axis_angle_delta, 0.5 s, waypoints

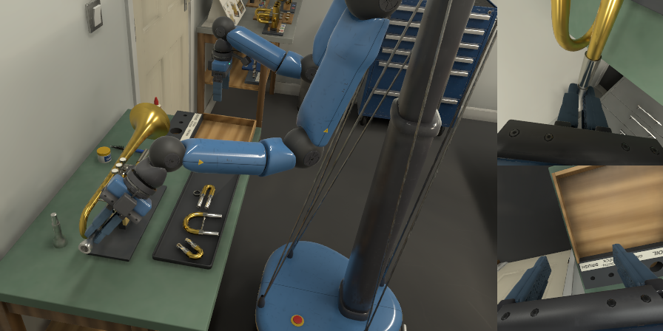R 487 -226 141, 0 0 -100, 0 100 0, 94. L 554 558 165, 54 52 -66, -76 -4 -65, 12. Base. Camera 155 1152 826, 12 -81 -57, -98 -20 7

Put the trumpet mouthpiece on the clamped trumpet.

right position: -0.1 0.0 0.0; rotation: 0.65 -0.76 0.03 0.1
left position: -0.1 -1.0 0.2; rotation: 0.79 0.17 0.59 0.4; gripper: 0.1
base: 0.0 0.0 0.0
